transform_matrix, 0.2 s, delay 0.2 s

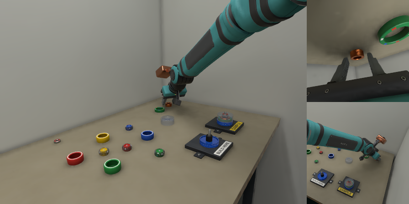R 658 -583 23, 50 -48 -72, 70 72 0, 48. Base. Camera 288 268 300, 46 -84 -28, -88 -46 -4
matrix: -0.519 0.696 0.496 0.658 0.506 0.718 -0.479 -0.583 -0.689 0.002 -0.725 0.023; gripper: 0.048
base: 0.000 0.000 0.000

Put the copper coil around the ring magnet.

matrix: -0.520 0.696 0.496 0.658 0.506 0.718 -0.478 -0.583 -0.689 0.002 -0.725 0.021; gripper: 0.040
